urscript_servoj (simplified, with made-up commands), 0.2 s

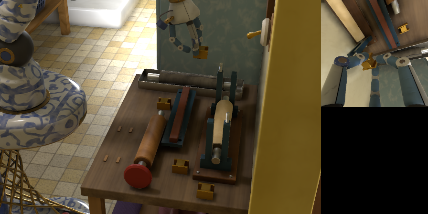R joints -7 16 17 99 -13 52 -92, 531 157 224, 27 1 -96, -51 85 -14, 23, tips 0 -23 147, 11 6 142, -19 13 147. Torso joints 473. Base. Camera 726 -1081 840, -19 82 -55, 97 22 0
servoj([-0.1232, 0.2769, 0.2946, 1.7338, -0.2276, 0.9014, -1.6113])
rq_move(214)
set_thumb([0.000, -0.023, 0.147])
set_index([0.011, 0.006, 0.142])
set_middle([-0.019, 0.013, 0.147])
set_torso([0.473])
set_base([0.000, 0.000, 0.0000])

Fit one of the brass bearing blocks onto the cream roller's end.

servoj([-0.1447, 0.3617, 0.2383, 1.5634, -0.2213, 0.9562, -1.6698])
rq_move(241)
set_thumb([0.000, -0.014, 0.144])
set_index([0.011, 0.007, 0.142])
set_middle([-0.012, 0.000, 0.142])
